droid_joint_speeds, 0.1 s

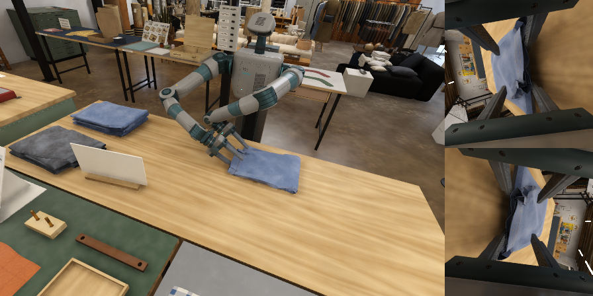R joints 68 31 -85 90 -61 42 33, 608 55 867, -8 84 -53, 2 53 85, 67. L joints 93 -12 -124 91 -86 113 -84, 500 59 866, 14 83 -54, -3 -54 -84, 67. Torso joints 683. Base. Camera 1477 195 1617, -77 -20 -61, -31 95 8

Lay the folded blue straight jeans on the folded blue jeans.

[0.12, -0.07, -0.09, 0.01, -0.25, 0.08, 0.36, 0.48, 0.14, 0.10, 0.00, 0.21, 0.01, -0.30, 0.09, 0.47, 0.005, 0.000, 0.000, 0.00]
